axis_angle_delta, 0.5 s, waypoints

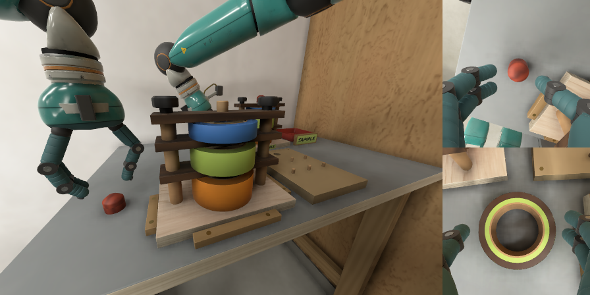R 593 -214 892, -4 -51 -86, -100 7 0, 110, tips 0 -64 146, 12 63 146, -12 63 146. L 468 48 879, 0 1 -100, 29 -96 -1, 44, tips 0 31 145, 12 -30 146, -12 -30 147. Base. Head -25 18. Camera 187 -39 1008, 86 -39 -32, -42 -91 0

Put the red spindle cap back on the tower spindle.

right position: 0.0 0.0 0.0; gripper: 12.4; thumb: 0.0 -0.7 0.0; index: 0.0 0.7 0.0; middle: 0.0 0.7 0.0
left position: -0.2 -0.5 -3.6; rotation: 0.99 -0.13 0.11 0.2; gripper: 4.4; thumb: 0.0 0.0 0.0; index: 0.0 0.0 0.0; middle: 0.0 0.0 0.0
base: 0.0 0.0 0.0
